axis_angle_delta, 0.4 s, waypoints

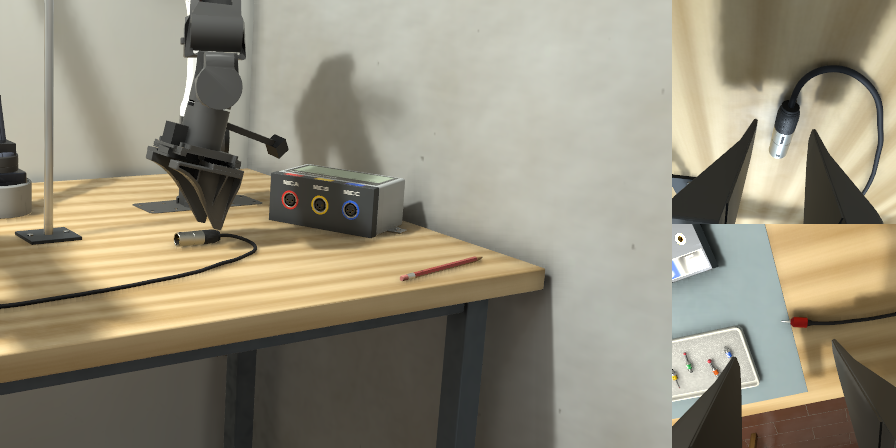R 398 -296 917, -4 3 -100, 5 100 2, 75. L 278 194 835, 0 -25 -97, 100 -4 1, 42. Camera 1551 -555 1177, -78 59 -23, 59 81 6

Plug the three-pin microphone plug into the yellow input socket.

left position: 0.1 -0.1 -1.7; rotation: 0.04 0.00 1.00 0.2
